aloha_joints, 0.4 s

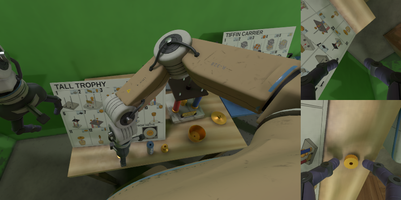R joints 81 -5 -119 95 -51 -16 17, 280 3 21, 3 20 -98, -98 17 0, 40, tips 0 -28 146, 0 28 146. L joints 125 8 -114 107 -70 17 125, 395 141 270, 19 10 -98, -50 87 -1, 45, tips 0 31 146, 0 -30 146. Torso joints 515. Base. Camera 85 -34 625, 52 -28 -81, -48 -88 0
[2.185, 0.141, -1.988, 1.863, -1.220, 0.297, 2.189, 0.36, 0.000, 0.031, 0.146, 0.000, -0.030, 0.146, 1.418, -0.085, -2.082, 1.658, -0.888, -0.276, 0.289, 0.31, 0.000, -0.028, 0.146, 0.000, 0.028, 0.146, 0.515, 0.000, 0.000, 0.000]

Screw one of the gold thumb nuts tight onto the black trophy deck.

[2.187, 0.141, -1.988, 1.862, -1.221, 0.299, 2.188, 0.36, 0.000, 0.031, 0.146, 0.000, -0.031, 0.147, 1.420, -0.093, -2.108, 1.651, -0.861, -0.276, 0.290, 0.31, 0.000, -0.029, 0.146, 0.000, 0.028, 0.146, 0.514, 0.000, 0.000, 0.000]
